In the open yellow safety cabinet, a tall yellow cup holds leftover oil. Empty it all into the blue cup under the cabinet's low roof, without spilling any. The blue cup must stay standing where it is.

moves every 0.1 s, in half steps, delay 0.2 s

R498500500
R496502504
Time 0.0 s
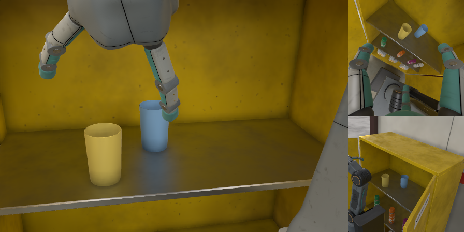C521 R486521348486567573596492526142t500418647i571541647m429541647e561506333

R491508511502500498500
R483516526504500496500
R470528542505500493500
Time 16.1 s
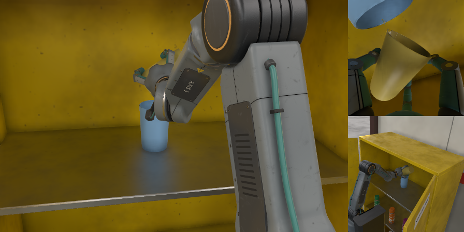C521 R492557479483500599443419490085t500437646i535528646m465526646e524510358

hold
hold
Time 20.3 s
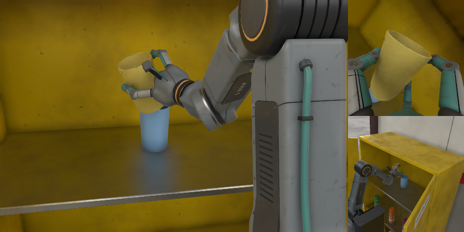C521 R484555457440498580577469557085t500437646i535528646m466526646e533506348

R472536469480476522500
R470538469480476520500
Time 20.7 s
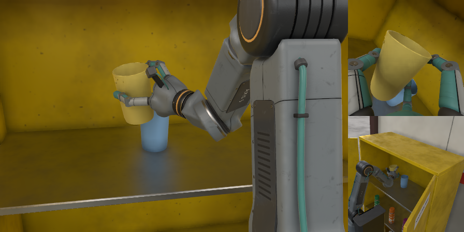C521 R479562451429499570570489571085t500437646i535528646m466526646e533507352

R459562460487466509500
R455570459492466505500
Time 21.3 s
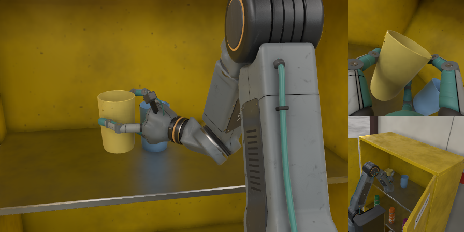C521 R469578441414499550550501586085t500437646i535529646m466526646e530514368

R478556486
R487544493
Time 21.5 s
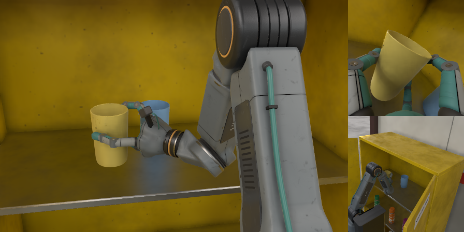C521 R466585439412499547547501588085t500437646i535529646m466526646e528517373

R494532497
R496522498
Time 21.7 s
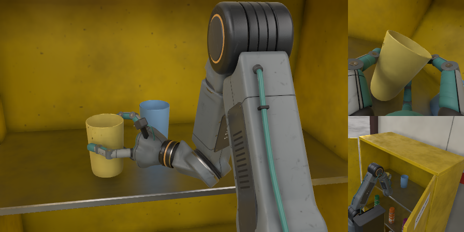C521 R464589438411499546546501589085t500437646i535529646m466526646e526519377

R498512498
hold
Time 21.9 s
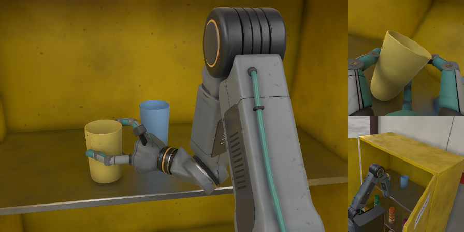C521 R463592438411499546546501589085t500437646i535529646m466526646e525521379

hold
Rt500518500i491488498m509491498
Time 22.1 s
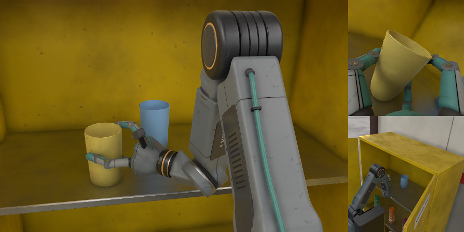C521 R463593438411499546546501589085t500437646i535529646m466526646e525521379

Rt500507501i496495500m503496500
Rt500499500i501500500m499500500
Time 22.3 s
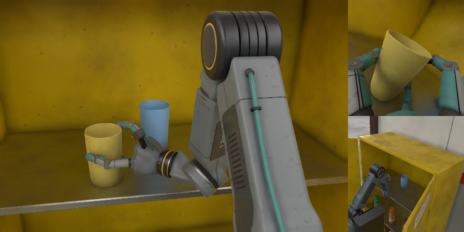C521 R463593438411499546546501589085t500437646i535529646m466526646e525521379

Rt500497500i503501500m497501500
Rt500496500i504502500m496502500
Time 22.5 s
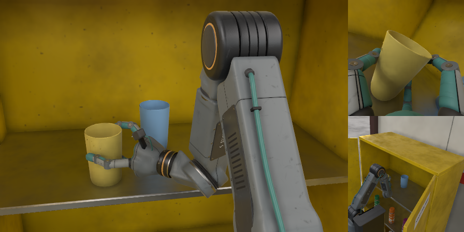C521 R463593438411499546546501589086t500437646i535529646m466527646e525521379

Rt500490500i519507500m480508500
Rt500492500i520505500m480506500
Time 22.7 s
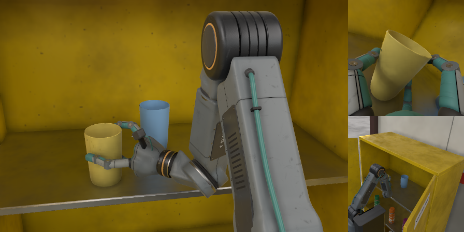C521 R463593438411499546546501589090t500434646i537530646m464528646e525521379

Rt500500501i514501500m486503500
Rt500508501
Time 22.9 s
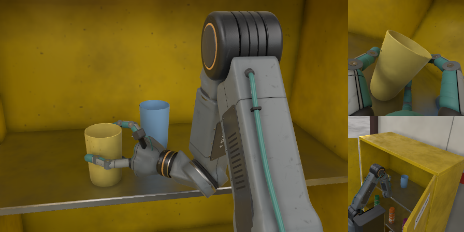C521 R463593438411499546546501589107t500429646i546533647m454532647e525521379

Ri501498500m499499500
Rt500503500i502500500m497500500
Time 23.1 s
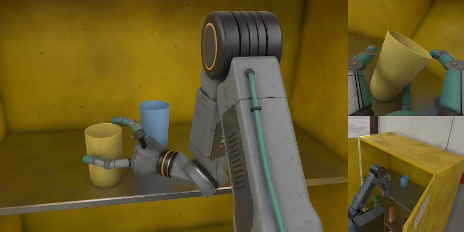C521 R463593438411499546546501589117t500429646i555534647m446533646e525521379

R502494498t500491500i510505500m490505500
R504488496i509505500
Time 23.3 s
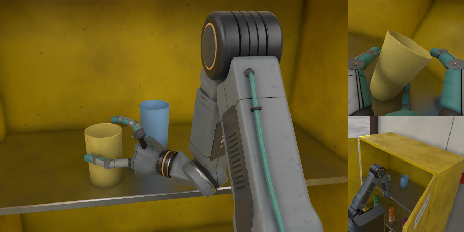C521 R463593438411499546546501589114t500434647i556533647m445533646e525521379

R513484491
R521484486
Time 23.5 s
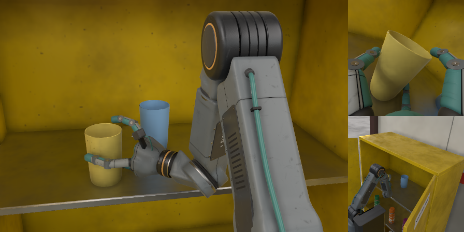C521 R463593438411499546546501589125t500429647i561536647m439535646e526521379

R534484480i501500500m499500500
R546484475i502500500m499500500
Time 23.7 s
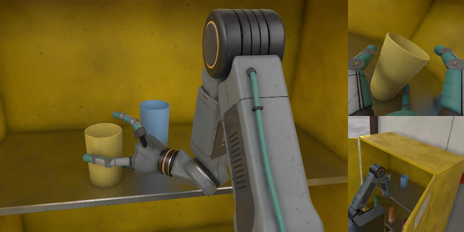C521 R465592437411499546546501589133t500425647i564538647m436537646e527520377

R557480470t500496500i504502500m496502500
R566476464t500497500i503501500m497502500
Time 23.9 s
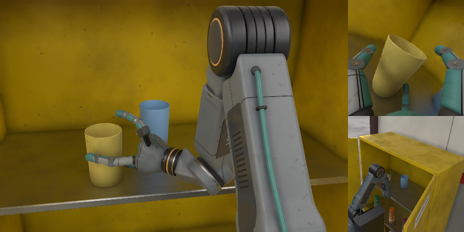C521 R468590435411499546546500589134t500425647i565538647m435538646e529518375

R578470457t500495500i505503500m495503500
R587464452i503502500
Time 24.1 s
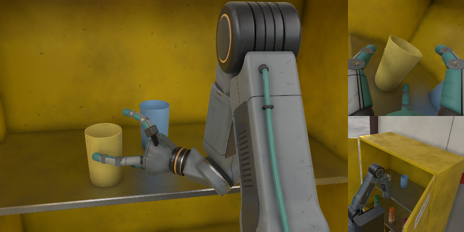C521 R473589433411499546546501589139t500422647i567539647m433539646e533516373

R591454450
R589446450t500499500
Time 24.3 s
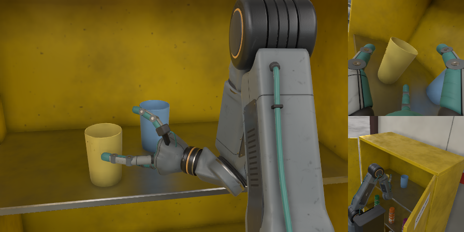C521 R480586429411499546546500589142t500420647i570540646m430540646e538514368

R578442457
R561442467
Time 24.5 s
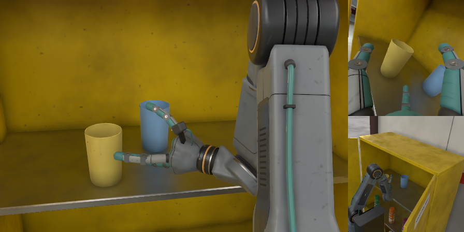C521 R490581424411499546546501589142t500418647i571541646m429541646e542510361

R538450478
R519460488
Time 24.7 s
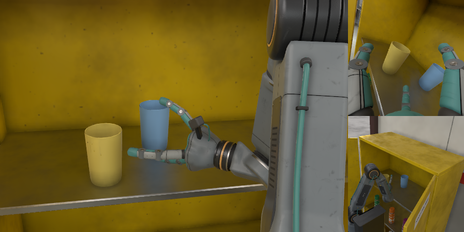C521 R495577421411499546546501589142t500418647i571541646m429541646e544508354

R506474495
hold
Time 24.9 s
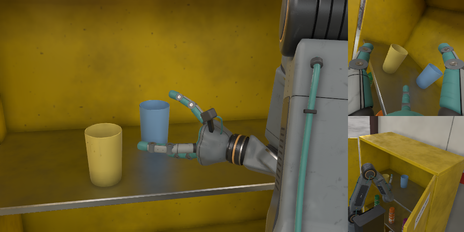C521 R499572419411499546546501589142t500418647i571541646m429541646e544506350

hold
hold
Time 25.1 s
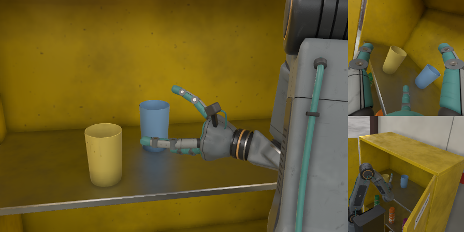C521 R499571419411499546546501589142t500418647i571541646m429541646e544506348

hold
hold
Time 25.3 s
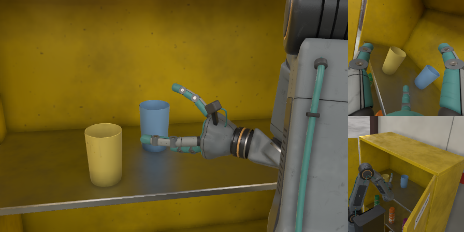C521 R499571419411499546546501589142t500418647i571541646m429541646e544506348

hold
hold
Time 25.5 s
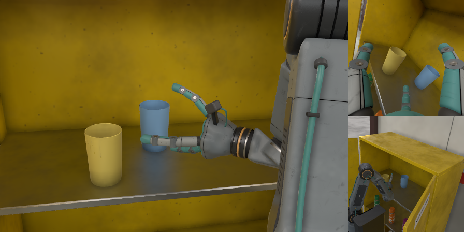C521 R499571419411499546546501589142t500418647i571541646m429541646e544506348

hold
hold
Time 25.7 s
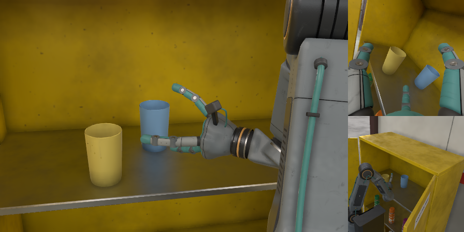C521 R499571419411499546546501589142t500418647i571541646m429541646e544506348

hold
hold
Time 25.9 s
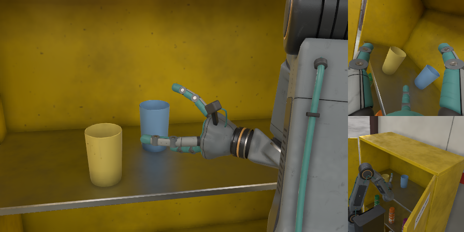C521 R499571419411499546546501589142t500418647i571541646m429541646e544506348

hold
hold
